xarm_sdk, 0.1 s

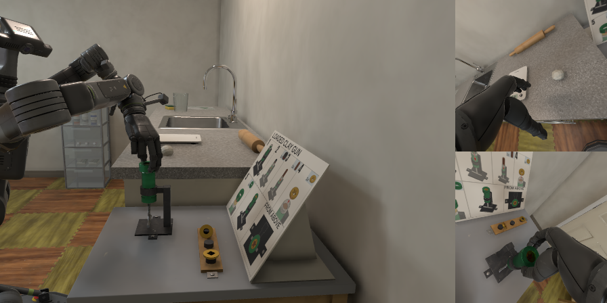R 400 -420 187, 1 0 -100, 12 -99 0, 43, tips 14 17 124, 24 74 125, 6 75 126, -10 42 56, -22 42 51. L 437 -12 283, 0 0 -100, -100 0 0, 96, tips 15 12 123, 21 -106 124, 4 -106 125, -13 -107 122, -28 -104 102. Camera 157 -1300 437, 47 85 -23, 88 -48 3
right.set_servo_cartesian([400.3, -419.8, 187.2, -179.9, -0.3, 7.1])
right.set_gripper_position(377)
right.move_thumb(14.1, 16.9, 124.5)
right.move_index(23.7, 74.1, 125.2)
right.move_middle(6.4, 75.0, 125.6)
right.move_ring(-10.5, 42.4, 55.7)
right.move_little(-21.9, 42.2, 50.9)
left.set_servo_cartesian([436.6, -11.5, 282.7, 179.9, 0.1, -90.0])
left.set_gripper_position(850)
left.move_thumb(15.0, 12.0, 123.1)
left.move_index(21.1, -105.7, 124.2)
left.move_middle(4.0, -106.2, 125.3)
left.move_ring(-12.5, -106.9, 121.6)
left.move_little(-28.1, -104.4, 102.2)

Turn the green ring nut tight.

right.set_servo_cartesian([400.4, -420.4, 187.8, -180.5, -0.2, 0.0])
right.set_gripper_position(244)
right.move_thumb(16.5, 34.6, 121.4)
right.move_index(22.4, 65.8, 123.6)
right.move_middle(6.0, 66.9, 123.3)
right.move_ring(-10.7, 42.7, 55.4)
right.move_little(-21.2, 41.4, 51.5)
left.set_servo_cartesian([436.8, -11.2, 282.4, 180.0, 0.0, -90.0])
